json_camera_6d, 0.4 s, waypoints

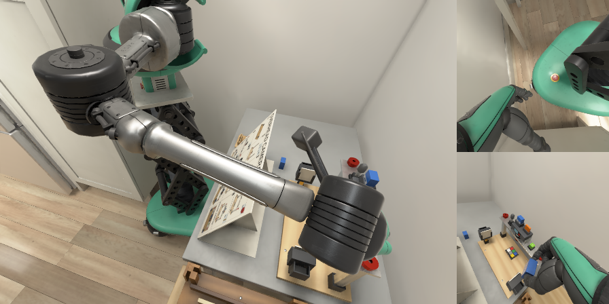R 182 130 373, -8 49 87, 98 -12 15, 15, tips 15 25 124, 15 67 125, 7 45 63, -10 43 56, -22 42 51. L -288 -60 1399, -63 66 40, -75 -41 -52, 96, tips 15 12 123, 21 -106 124, 4 -106 125, -13 -107 122, -28 -104 102. Base. Camera 1484, 3 -70 -72
{"right": {"position": [0.182, 0.130, 0.373], "rotation": [-0.176, -0.866, 0.468, 0.981, -0.118, 0.151], "gripper": 0.015, "thumb": [0.015, 0.025, 0.124], "index": [0.015, 0.067, 0.125], "middle": [0.007, 0.045, 0.063], "ring": [-0.010, 0.043, 0.056], "little": [-0.022, 0.042, 0.051]}, "left": {"position": [-0.288, -0.060, 1.399], "rotation": [0.183, 0.630, -0.755, -0.751, -0.406, -0.520], "gripper": 0.096, "thumb": [0.015, 0.012, 0.123], "index": [0.021, -0.106, 0.124], "middle": [0.004, -0.106, 0.125], "ring": [-0.013, -0.107, 0.122], "little": [-0.028, -0.104, 0.102]}, "base": [0.000, 0.000, 0.000]}

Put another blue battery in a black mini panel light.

{"right": {"position": [0.182, 0.235, 0.458], "rotation": [0.287, -0.838, 0.464, 0.956, 0.225, -0.187], "gripper": 0.000, "thumb": [0.016, 0.045, 0.119], "index": [0.018, 0.047, 0.119], "middle": [0.007, 0.045, 0.063], "ring": [-0.010, 0.043, 0.056], "little": [-0.021, 0.041, 0.051]}, "left": {"position": [-0.288, -0.060, 1.399], "rotation": [0.183, 0.629, -0.755, -0.751, -0.407, -0.520], "gripper": 0.096, "thumb": [0.015, 0.012, 0.123], "index": [0.021, -0.106, 0.124], "middle": [0.004, -0.106, 0.125], "ring": [-0.013, -0.107, 0.122], "little": [-0.028, -0.104, 0.102]}, "base": [0.000, 0.000, 0.000]}
